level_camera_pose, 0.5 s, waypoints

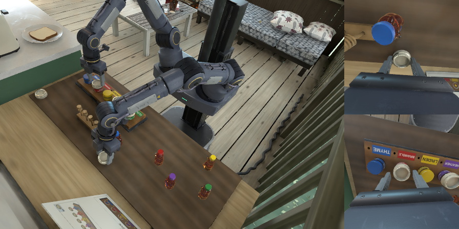R -280 698 775, 0 100 1, 90 0 -44, 61. L -170 752 398, -13 98 -16, 75 -1 -66, 50. Base. Camera 1577, 10 75 65, 99 -13 0
R430674444500600501590500456061 L457688350487598484575499434050 B500500500

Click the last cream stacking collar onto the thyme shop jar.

R412669441496600494583500445068 L455665372487598484575499434038
